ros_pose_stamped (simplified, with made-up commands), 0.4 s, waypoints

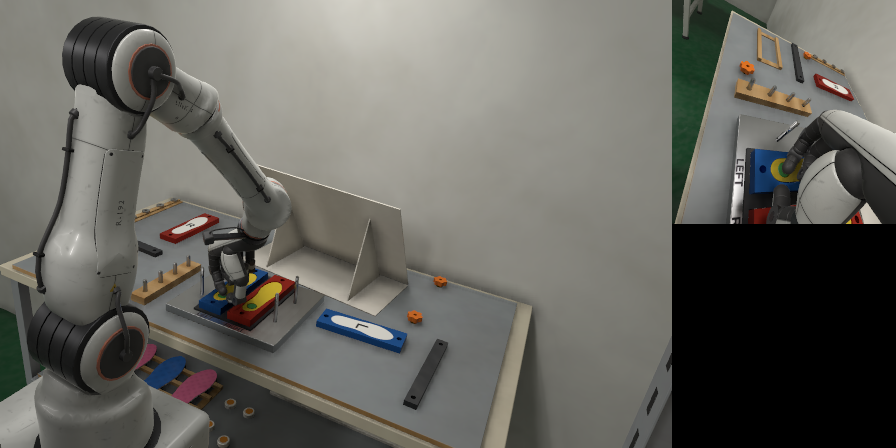R 483 74 51, -4 -9 -100, 49 87 -10, 7, tips 24 47 155, 25 87 157, 9 62 105, -14 58 94, -31 56 84. Base. Camera -344 -496 683, 85 34 -39, 42 -90 11
pose: {position: {x: 0.4828, y: 0.0736, z: 0.0515}, orientation: {x: -0.255, y: -0.966, z: 0.048, w: 0.008}}
gripper: {position: 0.0068}
thumb: {thumb_x: 0.0239, thumb_y: 0.0466, thumb_z: 0.1551}
index: {index_x: 0.0250, index_y: 0.0873, index_z: 0.1567}
middle: {middle_x: 0.0092, middle_y: 0.0620, middle_z: 0.1049}
ring: {ring_x: -0.0138, ring_y: 0.0576, ring_z: 0.0940}
little: {little_x: -0.0306, little_y: 0.0559, little_z: 0.0844}
base: {forward: 0.0000, left: 0.0000, turn_left: 0.000}

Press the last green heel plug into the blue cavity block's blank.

pose: {position: {x: 0.4882, y: 0.0943, z: 0.1004}, orientation: {x: -0.255, y: -0.966, z: 0.039, w: 0.007}}
gripper: {position: 0.0106}
thumb: {thumb_x: 0.0244, thumb_y: 0.0451, thumb_z: 0.1551}
index: {index_x: 0.0249, index_y: 0.0894, index_z: 0.1569}
middle: {middle_x: 0.0092, middle_y: 0.0620, middle_z: 0.1050}
ring: {ring_x: -0.0138, ring_y: 0.0575, ring_z: 0.0935}
little: {little_x: -0.0304, little_y: 0.0559, little_z: 0.0846}
base: {forward: -0.0001, left: 0.0000, turn_left: 0.000}
